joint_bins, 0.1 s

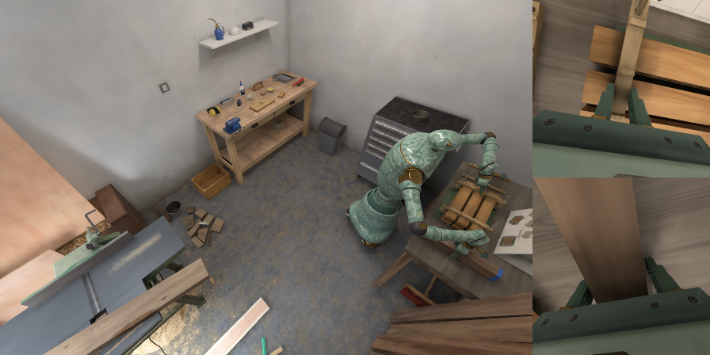R joints 78 57 -71 98 113 -110 -105, 515 -331 846, 0 0 -100, -1 -100 0, 75. L joints 106 50 -93 130 102 -102 -68, 473 183 937, 37 0 -93, -1 -100 0, 23. Torso joints 247. Base. Camera 156 -1453 2236, -51 41 -75, 69 72 -8

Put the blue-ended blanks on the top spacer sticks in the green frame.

128 128 128 127 128 128 127 173 128 128 128 128 127 128 128 30 128 128 128 128
